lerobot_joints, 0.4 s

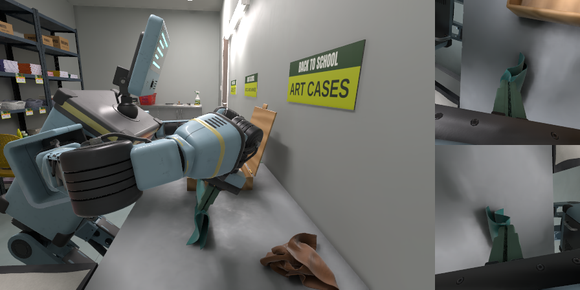R joints 142 49 -98 98 123 -110 -41, 447 -266 111, -45 1 -89, -89 -9 45, 3. L joints 128 3 -78 80 118 -102 -1, 426 -63 111, -44 -9 -90, 89 10 -44, 2. Torso joints 273. Base. Camera 495 -791 398, -3 97 -23, 100 3 2
{"right_j1.pos": 141.7, "right_j2.pos": 48.5, "right_j3.pos": -97.5, "right_j4.pos": 98.5, "right_j5.pos": 123.1, "right_j6.pos": -109.6, "right_j7.pos": -41.1, "right_grip.pos": 2, "left_j1.pos": 128.1, "left_j2.pos": 3.1, "left_j3.pos": -78.0, "left_j4.pos": 79.5, "left_j5.pos": 117.7, "left_j6.pos": -101.8, "left_j7.pos": -0.6, "left_grip.pos": 2, "t1.pos": 272.7, "forward.pos": 0.0, "left.pos": 0.0, "turn_left.pos": 0.0}

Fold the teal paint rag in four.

{"right_j1.pos": 143.4, "right_j2.pos": 44.5, "right_j3.pos": -103.6, "right_j4.pos": 92.2, "right_j5.pos": 122.8, "right_j6.pos": -106.7, "right_j7.pos": -46.2, "right_grip.pos": 5, "left_j1.pos": 127.0, "left_j2.pos": 2.3, "left_j3.pos": -79.0, "left_j4.pos": 73.6, "left_j5.pos": 116.0, "left_j6.pos": -103.3, "left_j7.pos": -6.4, "left_grip.pos": 0, "t1.pos": 268.6, "forward.pos": 0.0, "left.pos": -0.1, "turn_left.pos": 0.0}
